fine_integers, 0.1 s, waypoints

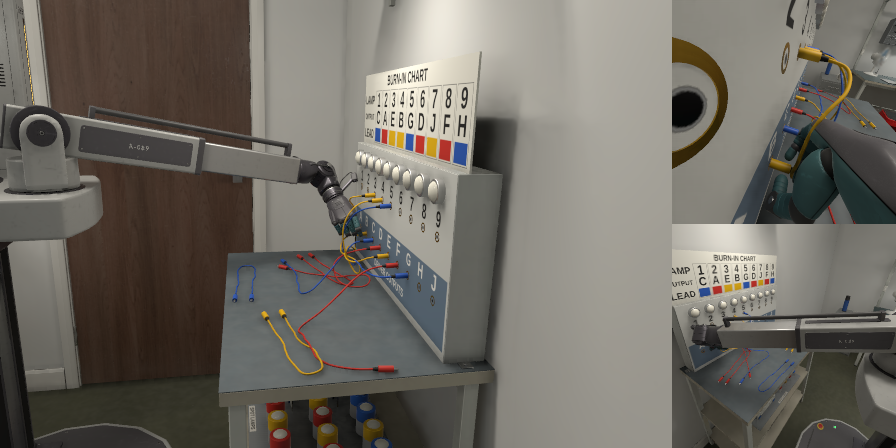R 844 105 91, 47 -7 -88, -14 -99 0, 8, tips 17 29 104, 18 67 105, 6 36 87, -9 32 78, -18 32 70. Base. Camera 398 -1246 469, 26 94 -23, 97 -26 2
84413,10515,9121,30066,-2149,7570,768,1729,2879,10360,1760,6690,10525,619,3602,8672,-902,3167,7839,-1794,3209,6963,0,0,0

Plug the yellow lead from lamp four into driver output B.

81342,10820,10298,30064,-2152,7566,803,1752,2846,10354,1726,6708,10499,611,3615,8655,-918,3145,7737,-1776,3211,7114,-9,31,-2
